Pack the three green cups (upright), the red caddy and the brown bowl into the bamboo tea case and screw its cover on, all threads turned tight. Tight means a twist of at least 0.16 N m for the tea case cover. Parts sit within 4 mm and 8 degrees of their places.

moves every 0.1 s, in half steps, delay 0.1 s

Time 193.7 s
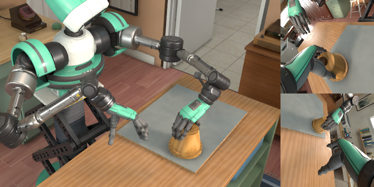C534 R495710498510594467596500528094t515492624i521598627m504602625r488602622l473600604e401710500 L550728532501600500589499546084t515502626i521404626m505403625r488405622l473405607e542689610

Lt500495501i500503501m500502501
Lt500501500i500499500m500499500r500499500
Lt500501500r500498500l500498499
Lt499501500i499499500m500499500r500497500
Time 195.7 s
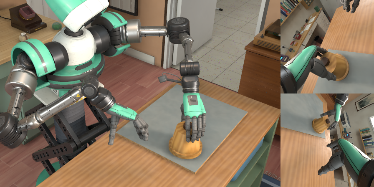C534 R495710497510594467596500528094t515492624i521598627m504602625r488602622l473600604e401710500 L550726530500600500470500595092t515506625i521400626m505398625r488401622l473401605e551677635

L507502492502394499500
L507504492502390499500
L505504493503386501500
L505504493501384502500m500499500r500498500l500498500e462472425
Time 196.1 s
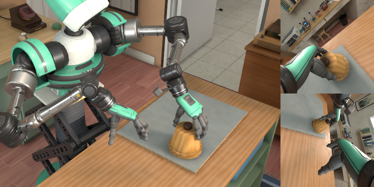C534 R495710498510594467596500528094t515492624i521598627m504602625r488602622l473600604e401710500 L550725530499600500411500546092t515506625i521400626m505398625r488401622l473401605e547674623

L505504493503386501500t500501500i500498500m500498500r500496500l499497499e453468423
L506508495504390500500t500503500i500497499r500495500l499496498e448480423
L506510495503400501500e454498434
L504514494503418501500t500501500e462506450
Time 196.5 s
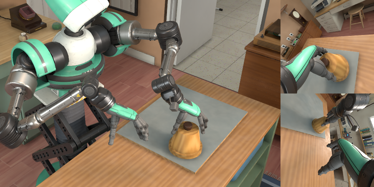C534 R495710497510594467596500528094t515492624i521598627m504602625r488602622l473600604e401710500 L552726530500600499405500470096t515510624i521398625m505396625r488396622l472397603e536674604

L504512494503442501500l501500500e474500470
L504510494503470501500t501498501l501500500
Ll500501501
Lt501498501l499500500
